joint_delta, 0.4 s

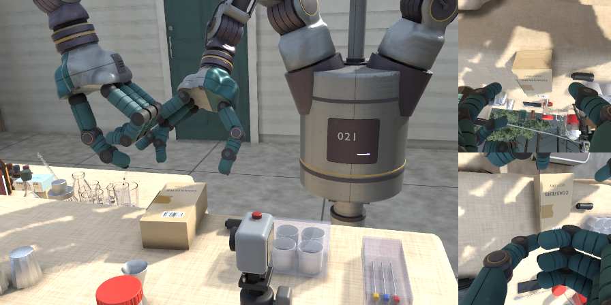R joints 31 35 6 84 -9 59 -116, 671 -486 182, 0 26 -97, -7 96 26, 0, tips 0 0 232, 37 17 173, 0 18 173, -37 17 173. L joints -66 61 -9 108 -83 28 46, 520 -383 127, 56 -12 -82, 5 99 -11, 137, tips 0 85 232, 37 -164 207, 0 -81 235, -37 -164 207. Torso joints 234. Camera 1407 -29 470, -91 -27 -33, -27 96 -5

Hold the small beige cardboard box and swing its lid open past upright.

R505503501511498485494500t500500500i500500500m500500500r500500500 L503518500477488502446501t500500500i500500500m500500500r500499499
